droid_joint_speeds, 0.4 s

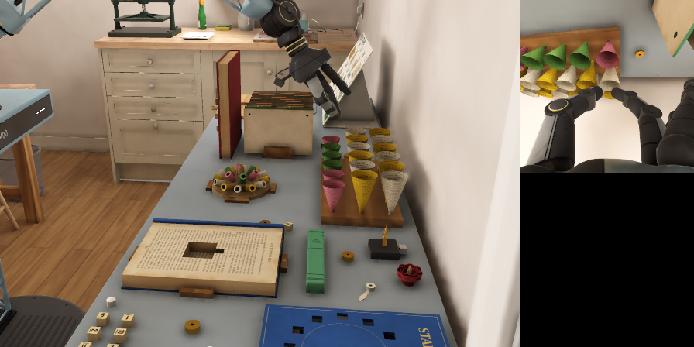R joints -18 45 -4 80 -32 30 -37, 965 167 989, 53 -17 -83, 23 97 -5, 14, tips 0 -20 176, 30 124 157, 0 17 178, -30 125 157. Torso joints 488. Base. Camera 831 -1223 1379, -4 92 -38, 100 4 0

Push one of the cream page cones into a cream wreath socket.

[-0.19, 0.31, -0.23, -0.32, -0.26, -0.01, 0.03, 0.91, 0.000, 0.000, 0.000, 0.000, 0.000, 0.000, 0.000, 0.000, 0.000, 0.000, 0.000, 0.000, 0.000, 0.000, 0.000, 0.000]
